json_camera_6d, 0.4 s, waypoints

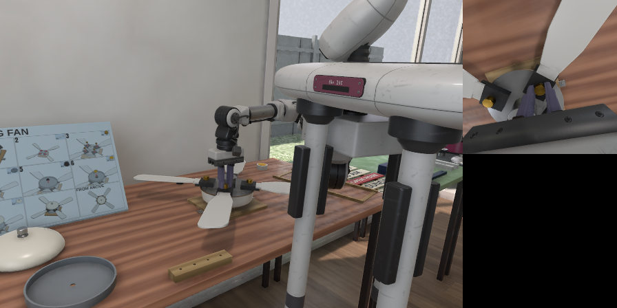R -20 99 1126, -4 97 25, -82 11 -57, 20. Base. Camera 490, 4 -97 -25
{"arm": {"position": [-0.020, 0.099, 1.126], "rotation": [0.576, 0.227, -0.785, -0.816, 0.113, -0.566], "gripper": 0.020}, "base": [0.000, 0.000, 0.000]}

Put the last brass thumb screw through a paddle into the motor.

{"arm": {"position": [-0.020, 0.100, 1.126], "rotation": [-0.157, 0.243, -0.957, -0.987, -0.080, 0.142], "gripper": 0.035}, "base": [0.000, 0.000, 0.000]}
